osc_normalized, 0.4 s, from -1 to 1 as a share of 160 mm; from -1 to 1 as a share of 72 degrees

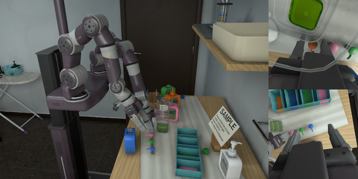R 413 -246 210, 55 -2 -84, -4 -100 0, 80. L 428 -44 45, 26 4 -96, 13 -99 0, 45. Base. Camera 518 -1069 742, -16 90 -40, 99 17 -3

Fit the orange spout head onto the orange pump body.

[0.000, 0.000, 0.000, 0.000, 0.000, 0.000, -0.70, 0.000, -0.001, -0.034, 0.000, 0.000, 0.000, 0.03, 0.000, 0.000, 0.000]
